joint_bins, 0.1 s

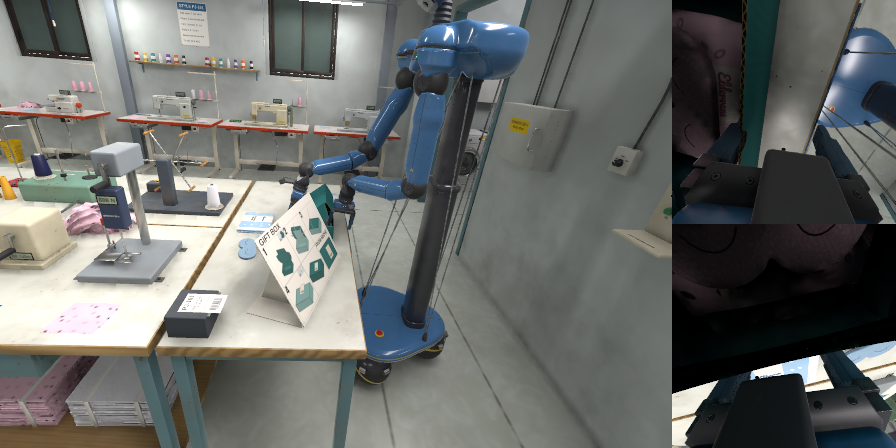R joints -25 22 61 1 -63 -161, 578 25 869, 30 16 -94, -12 98 13, 94. L joints -40 -8 93 -6 -80 -44, 339 25 831, 14 1 -99, -99 -8 -14, 89. Torso joints 816. Base. Camera 360 1358 1487, 0 -90 -44, -100 -3 7

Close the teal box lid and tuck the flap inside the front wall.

128 127 129 128 127 128 255 125 125 138 126 123 130 244 128 128 128 128
